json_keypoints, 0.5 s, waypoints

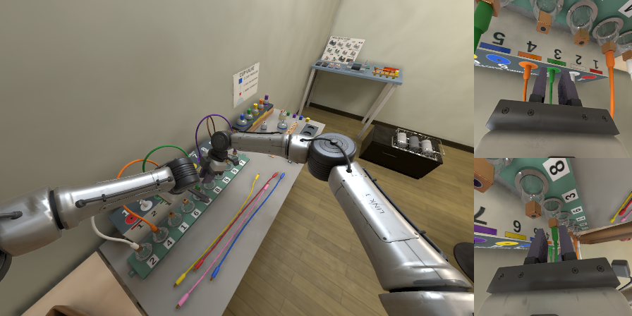R 623 -82 106, -9 55 -83, -99 -17 -1, 23. L 590 52 138, 40 39 -83, -66 75 4, 23. Base. Camera 232 -34 613, 62 -30 -73, -43 -90 0
{"right": {"points": [633.9, -148.7, 205.5, 644.4, -78.6, 106.4, 602.3, -85.9, 105.9]}, "left": {"points": [542.4, 5.3, 238.1, 576.0, 67.9, 139.1, 604.2, 35.8, 137.6]}, "base": [0.0, 0.0, 0.000]}

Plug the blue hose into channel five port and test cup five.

{"right": {"points": [597.7, -144.7, 232.0, 614.6, -100.8, 119.6, 572.9, -110.0, 117.8]}, "left": {"points": [495.7, -53.1, 263.3, 503.9, 8.0, 158.1, 515.7, -30.9, 145.1]}, "base": [0.1, 0.0, 0.000]}
